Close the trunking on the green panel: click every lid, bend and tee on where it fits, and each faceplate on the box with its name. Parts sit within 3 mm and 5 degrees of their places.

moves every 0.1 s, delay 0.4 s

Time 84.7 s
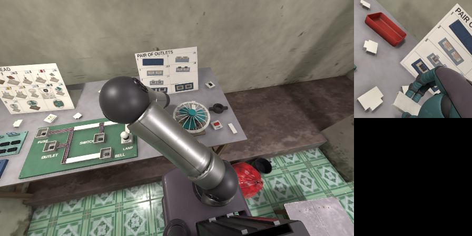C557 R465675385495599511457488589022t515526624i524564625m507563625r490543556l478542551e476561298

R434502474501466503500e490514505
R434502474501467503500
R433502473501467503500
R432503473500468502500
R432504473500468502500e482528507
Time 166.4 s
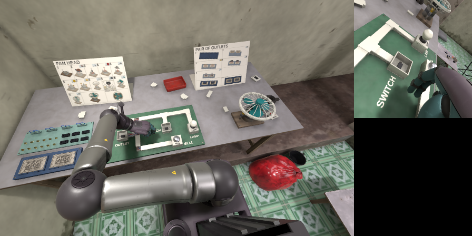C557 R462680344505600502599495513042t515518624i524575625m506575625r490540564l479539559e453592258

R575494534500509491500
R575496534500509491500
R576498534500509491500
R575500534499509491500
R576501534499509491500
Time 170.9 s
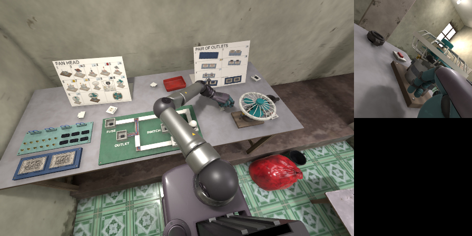C557 R585689399546588485583452473043t515517625i524575625m506576625r490540566l479539559e488628344

R492495501503473526500
R495505501501473526500
R499510500499475523500
R500510500499480518500
R501507500499485513500
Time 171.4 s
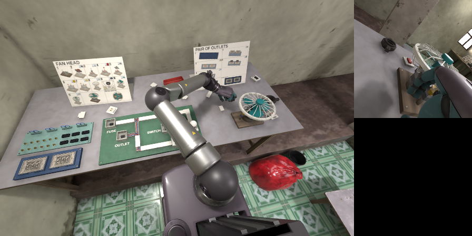C557 R582676400530595497595470490037t515521624i523573625m506574626r490540566l478539560e484609341

R501504500500491508500
hold
hold
hold
R500500499
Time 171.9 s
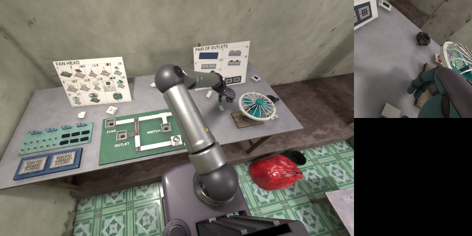C557 R580680401502600500598498519038t515520624i523573625m506573626r490540566l478539560e496584340

hold
hold
hold
R500500498
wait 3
R501508499
R502517499499500500500
R502530499
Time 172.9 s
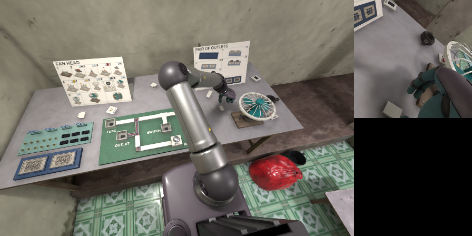C557 R580680400500600500598500521038t515520624i523573625m506573626r490540566l478539560e499581340

R501538499499499500500
R501540499
R501535499t500504501i500495500m500494500
R501527499
R501518499t500504500i500495500m500494499
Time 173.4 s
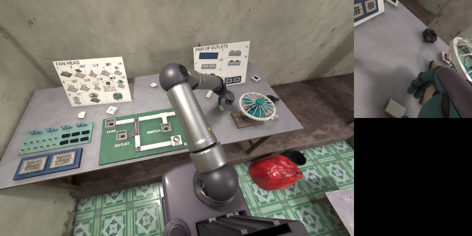C557 R580686400500600499598500522038t515520624i523573625m506573626r490540566l478539560e500584342

R500510499t500505500i500495500m500494500
Rt500505500i500495500m500495500
Ri500495500m500495500
R501503499t500501500i500495500m500499500
R501503499500500500500t501506498i500498499m500497498
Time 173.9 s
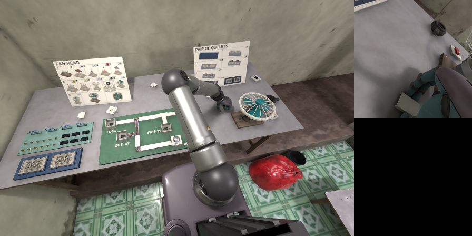C557 R580699400500600499597500522028t515524624i523568625m506567625r490540566l478539560e500593346

Rt502515496i499495498m500494497r500500497l501501498
Rt502523493i499492497m499490496
Rt503524493i499491497r500500497l501500497
Rr500500497l501500497
Rr500500497
